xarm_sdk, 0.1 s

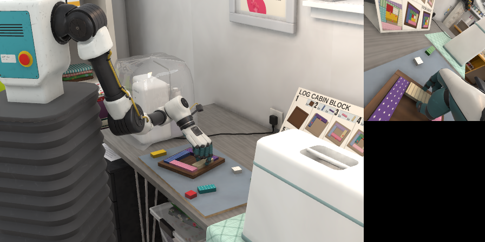R 325 -431 43, -1 0 -100, -46 -89 0, 14, tips 15 26 124, 15 66 125, 7 45 63, -10 42 56, -22 42 51. Base. Camera -1312 -894 841, 89 29 -35, 29 -95 -5
arm.set_servo_cartesian([325.0, -431.0, 42.9, -180.0, 0.4, -27.1])
arm.set_gripper_position(124)
arm.move_thumb(15.0, 26.5, 124.0)
arm.move_index(15.0, 66.0, 125.2)
arm.move_middle(6.6, 45.0, 62.9)
arm.move_ring(-10.0, 42.3, 55.9)
arm.move_little(-21.8, 41.7, 50.7)
base.move(0.0, 0.0, 0.0)

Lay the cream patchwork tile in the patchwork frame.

arm.set_servo_cartesian([324.2, -432.9, 41.4, -180.0, 0.3, -27.1])
arm.set_gripper_position(0)
arm.move_thumb(15.9, 38.0, 121.1)
arm.move_index(16.2, 54.6, 122.4)
arm.move_middle(6.6, 45.1, 62.8)
arm.move_ring(-10.5, 41.8, 56.5)
arm.move_little(-21.1, 41.0, 51.3)
